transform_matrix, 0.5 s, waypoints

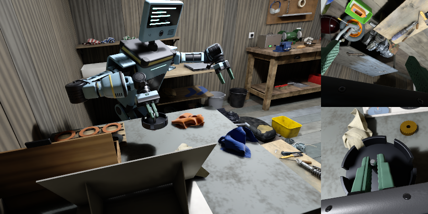R 482 -429 156, 71 -36 -61, -45 -89 0, 11. L 589 195 172, 51 -8 -86, 14 99 -1, 110. Base. Camera 1010 -1006 558, -59 69 -42, 78 62 -7
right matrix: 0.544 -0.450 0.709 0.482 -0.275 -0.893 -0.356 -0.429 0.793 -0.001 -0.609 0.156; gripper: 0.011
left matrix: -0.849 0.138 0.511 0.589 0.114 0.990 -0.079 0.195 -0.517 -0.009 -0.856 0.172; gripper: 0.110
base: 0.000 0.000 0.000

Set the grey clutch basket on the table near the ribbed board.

right matrix: 0.541 -0.450 0.711 0.481 -0.274 -0.893 -0.357 -0.429 0.795 -0.001 -0.606 0.158; gripper: 0.000
left matrix: -0.846 0.132 0.516 0.588 0.107 0.991 -0.078 0.195 -0.522 -0.011 -0.853 0.172
base: 0.026 0.021 -0.096
